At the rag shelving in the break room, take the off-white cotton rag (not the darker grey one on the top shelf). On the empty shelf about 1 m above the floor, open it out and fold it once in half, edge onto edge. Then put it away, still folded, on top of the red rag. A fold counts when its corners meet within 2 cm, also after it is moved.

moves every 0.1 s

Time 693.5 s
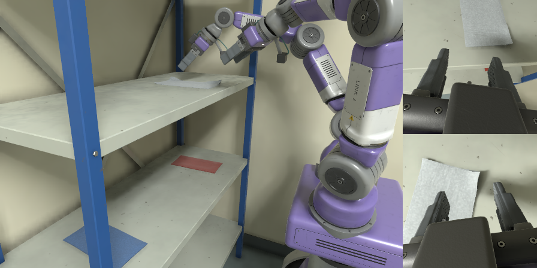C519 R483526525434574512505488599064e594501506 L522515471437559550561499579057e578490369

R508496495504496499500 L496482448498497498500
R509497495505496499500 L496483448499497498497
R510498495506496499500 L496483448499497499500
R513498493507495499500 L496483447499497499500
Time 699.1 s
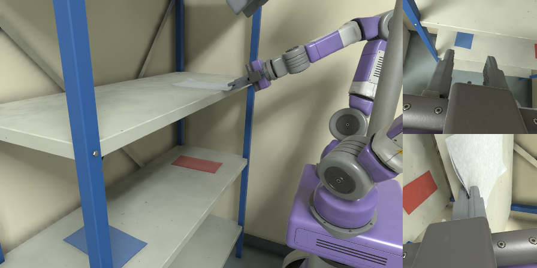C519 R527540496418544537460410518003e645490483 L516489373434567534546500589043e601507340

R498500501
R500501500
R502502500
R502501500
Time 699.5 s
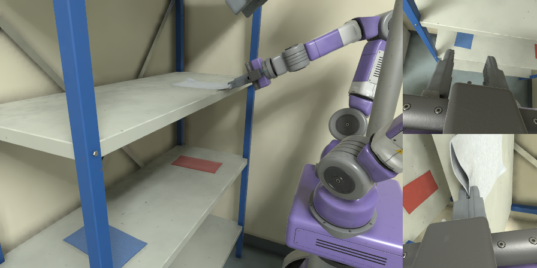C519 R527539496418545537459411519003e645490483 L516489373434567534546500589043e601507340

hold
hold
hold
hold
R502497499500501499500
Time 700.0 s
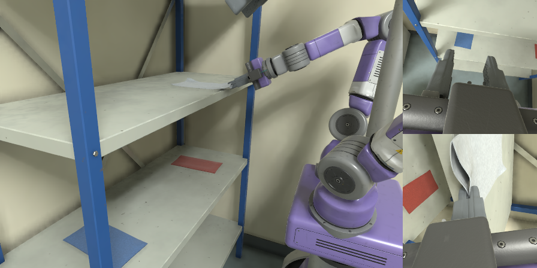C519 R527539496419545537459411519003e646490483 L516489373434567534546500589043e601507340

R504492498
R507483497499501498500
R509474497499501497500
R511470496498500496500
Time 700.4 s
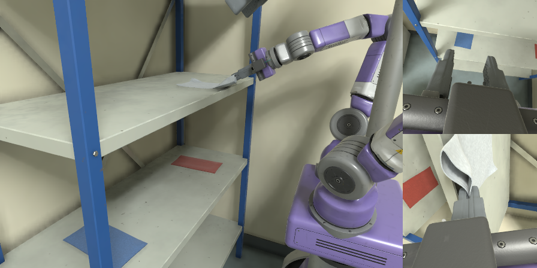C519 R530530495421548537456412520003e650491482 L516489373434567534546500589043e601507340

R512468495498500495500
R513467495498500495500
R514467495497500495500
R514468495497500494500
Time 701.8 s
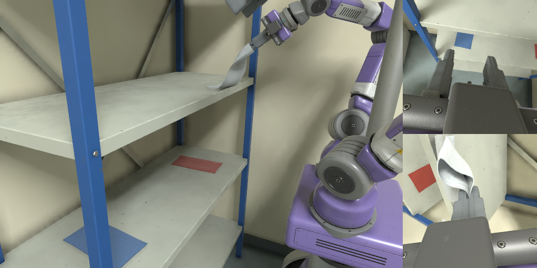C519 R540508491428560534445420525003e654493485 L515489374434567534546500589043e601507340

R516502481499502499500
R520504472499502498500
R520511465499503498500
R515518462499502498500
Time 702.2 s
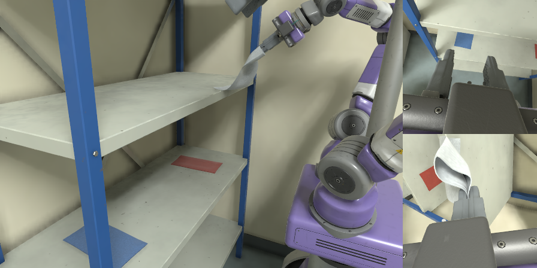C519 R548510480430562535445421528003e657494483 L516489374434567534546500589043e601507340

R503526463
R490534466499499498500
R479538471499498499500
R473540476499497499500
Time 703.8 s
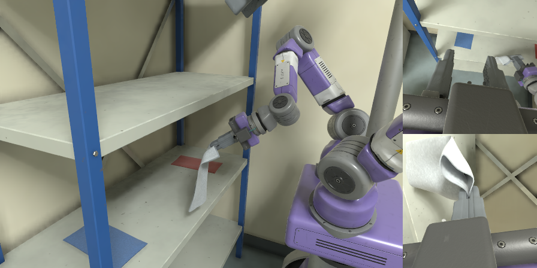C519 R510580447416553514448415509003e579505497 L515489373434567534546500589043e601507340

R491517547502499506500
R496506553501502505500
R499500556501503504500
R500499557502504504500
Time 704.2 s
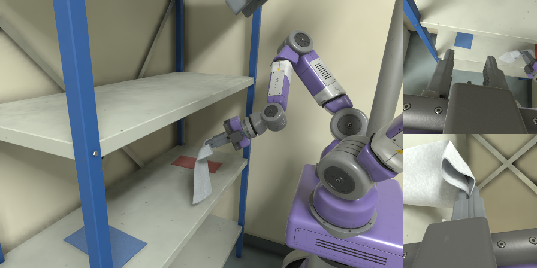C519 R507584469413546515454411508003e585506509 L516489374434567534546500589043e601507340

R501498556502505504500e527500523
R500498555501505504500e527501521
R500498555501504505500
R500498554501504505500
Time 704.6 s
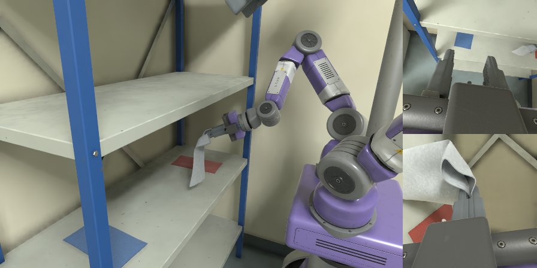C519 R507584494411541522461409509003e597507518 L516489374434567534546500589043e601507340

R499499546501504504500
R497500537501503503500e514510518
R495500532501502502500e516526533
R492500537501503503500e522547549
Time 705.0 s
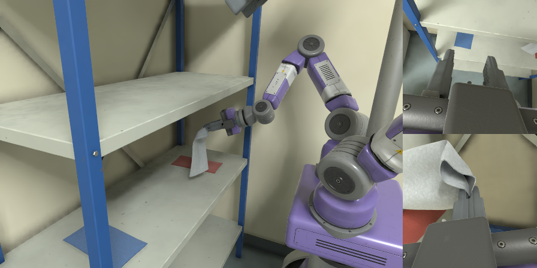C519 R506583511411537526465407510003e605512527 L515489373434567534546500589043e601507340

R487500546501503505500e526568556
R481499551502503506500e524581550
R476499551502504506500e516587538
R472501548502504506500e506589525
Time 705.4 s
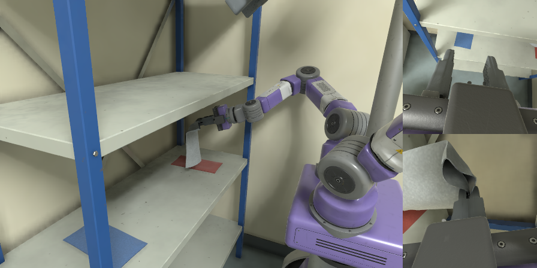C519 R496583534410529532473404510003e614554550 L516489374434567534546500589043e601507340

R470501546503503506500e497591513
R469502545503503506500e489590501
R468502544503503506500e479585489
R469502539503502506500e474570482
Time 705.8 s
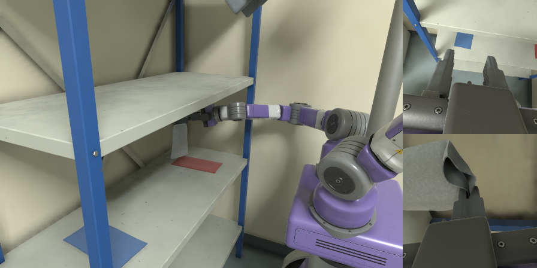C519 R484584552409521536480402508003e609581549 L516489374434567534546500589043e601507340

R473503534502502505500e473551480
R479502525502502504500e477533483
R485500515501501503500e483519488
R491499505e490509493
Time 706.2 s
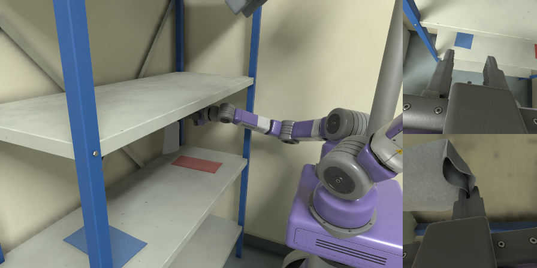C519 R475585565409515539486401506003e600598542 L515489374434567534546500589043e601507340

R496499500
hold
hold
R499500499
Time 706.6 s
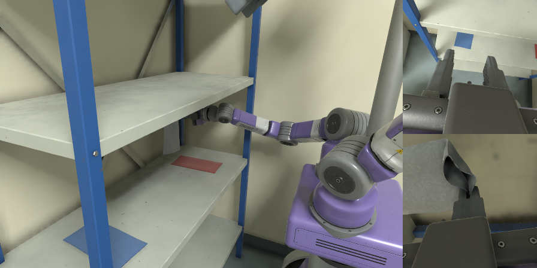C519 R474585565409515539486401506003e599598541 L515489374434567534546500589043e601507340

hold
hold
hold
hold
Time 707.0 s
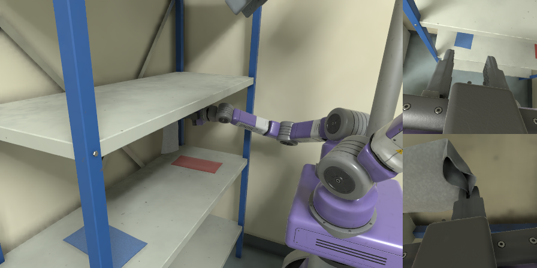C519 R474585565409515539486401506003e599598541 L516489374434567534546500589043e601507340

hold
hold
R504504498
R508509496500500499500e506512497
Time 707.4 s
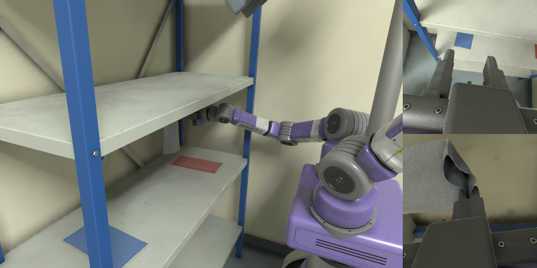C519 R475586564409515539486401506003e601600541 L515489374434567534546500589043e601507340

R513516494499500498500e510519494
R518521493499500497500e514522493
R522522491499500497500e519520494
R524522490498500496500e521516496
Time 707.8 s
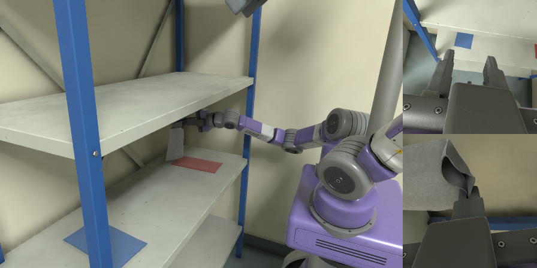C519 R482594561410519539482402508003e606607539 L516489374434567534546500589043e601507340

R526521490498500495500
R527521489498500495500e526503502
R527521490497500494500e528496506
R527523490497500493500
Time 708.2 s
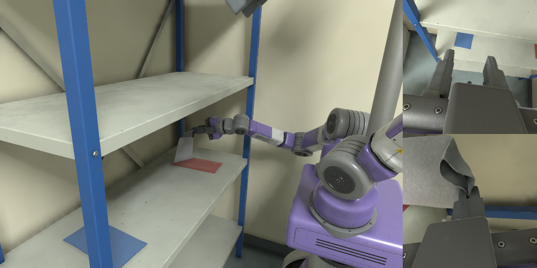C519 R496604556412529538473404511003e620609540 L516489374434567534546500589043e601507340

R527524491497500493500
R526525492496500492500
R525527492495500491500
R524527493496500490500
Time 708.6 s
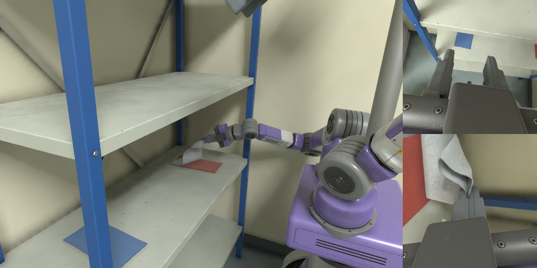C519 R506614553416540537464408516003e627609539 L516489374434567534546500589043e601507340

R521527494496499490500e515499499
R517527494496499491500
R514526494496500492500
R512523494497500492500
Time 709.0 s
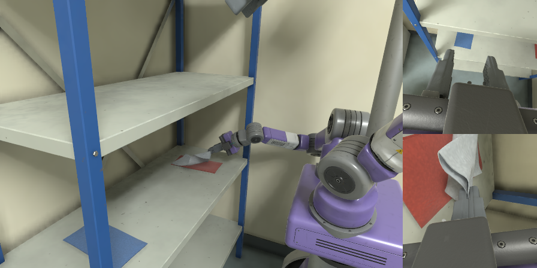C519 R514627550423554533451416521003e633609539 L516489374434567534546500589043e601507340

R509520492497500493500
R507518490497500495500
R505515490498500496500
R503511492499500497500
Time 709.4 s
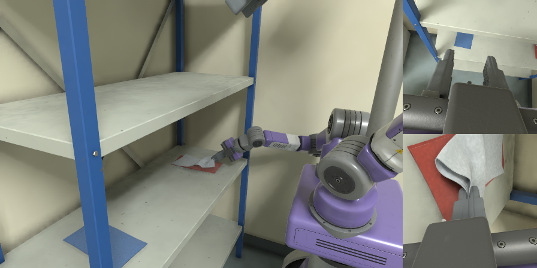C519 R517633546426560531445420524003e634610538 L516489374434567534546500589043e601507340

R501506495e499498502
hold
R500500500
hold
R501500500
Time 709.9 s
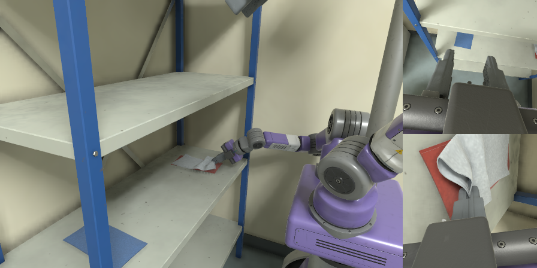C519 R517635545427561531444421524003e634609539 L516489374434567534546500589043e601507340

R505500498
R508500496
R510501495
R510501496
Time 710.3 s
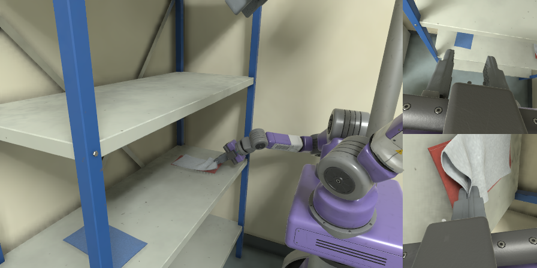C519 R521635544427561531444421524003e636610538 L516489374434567534546500589043e601507340

R506500497
hold
hold
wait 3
R500500500500500500510
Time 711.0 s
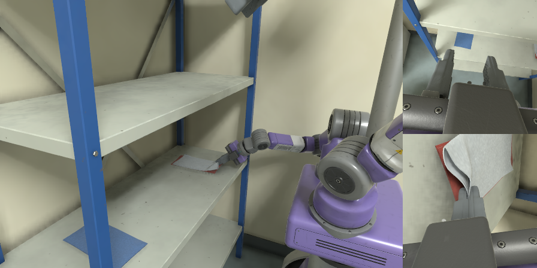C519 R522635543427561531444421524003e638610538 L516489374434567534546500589043e601507340

R500499500500500500515
R500498500
hold
R500499500
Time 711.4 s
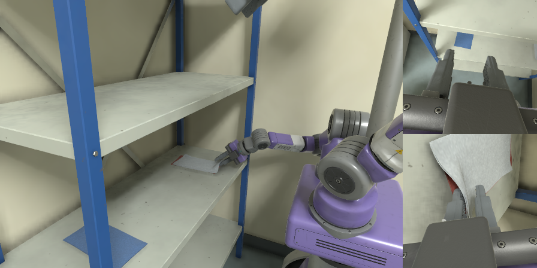C519 R522634543427561531444421524018e638609538 L516489374434567534546500589043e601507340

R501499500
R506499498
R511499495e510502496
R518499492e516503493
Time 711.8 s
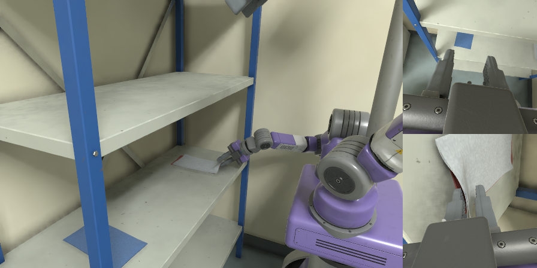C519 R525634542427561531444421524018e640609538 L516489374434567534546500589043e601507340

R524499491500500500503e524502491
R531495495501498503500e539498487
R536490499502495508508
R539486505504493511500
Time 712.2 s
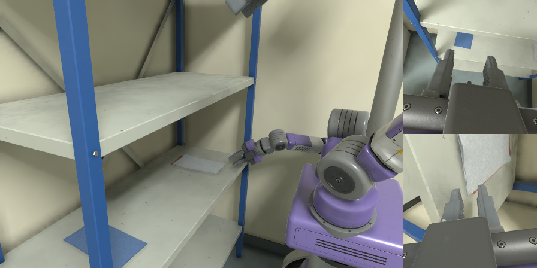C519 R540631540421554529449416520026e657608532 L516489374434567534546500589043e601507340

R538483509505492513506
R535483510504492513500
R530485508503493512500e540475476
R521489506503495509500
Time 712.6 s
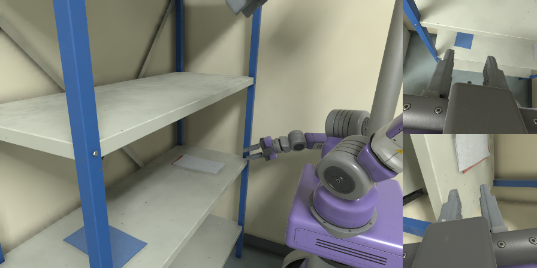C519 R554624544410537523464407510029e679598521 L516489374434567534546500589043e601507340

R512493504502497505500
R505497502501499502500
R501500500500500501500
hold
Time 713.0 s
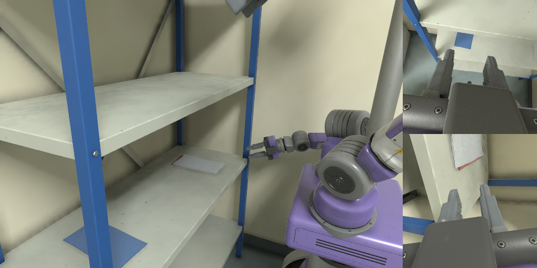C519 R556623545409534522467406508029e683594518 L516489374434567534546500589043e601507340

R500500500
hold
hold
hold
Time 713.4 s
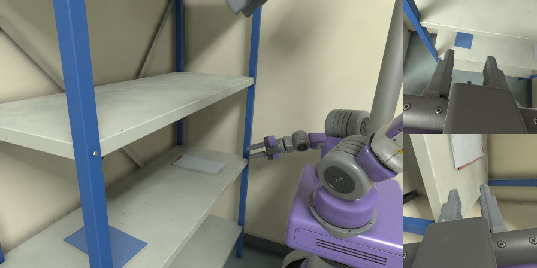C519 R556623545409534522467406508029e683594518 L516489374434567534546500589043e601507340

hold
hold
hold
hold
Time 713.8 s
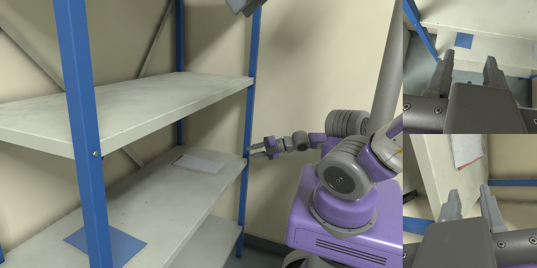C519 R556623545409534522467406508029e683594518 L516489374434567534546500589043e601507340

done
